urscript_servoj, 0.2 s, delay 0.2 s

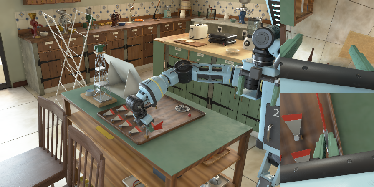R joints 105 66 -123 60 -75 94 -5, 356 -608 930, -48 5 -88, 7 100 2, 7. L joints 125 -2 -69 77 -70 113 -92, 361 -65 1306, 0 0 -100, 0 100 0, 110. Torso joints 500. Base. Camera 1226 328 1692, -60 -70 -40, -76 65 -1
servoj([1.8312, 1.1440, -2.1404, 1.0558, -1.3013, 1.6362, -0.0913]) # right
rq_move(239) # right
servoj([2.1830, -0.0363, -1.2048, 1.3421, -1.2245, 1.9783, -1.6140]) # left
rq_move(0) # left
set_torso([0.500])
set_base([0.000, 0.000, 0.0000])

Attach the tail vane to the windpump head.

servoj([2.0086, 1.2413, -2.0829, 1.1766, -1.4055, 1.7281, -0.1584]) # right
rq_move(255) # right
servoj([2.1828, -0.0355, -1.2045, 1.3444, -1.2239, 1.9781, -1.6125]) # left
set_base([0.000, 0.000, 0.0002])
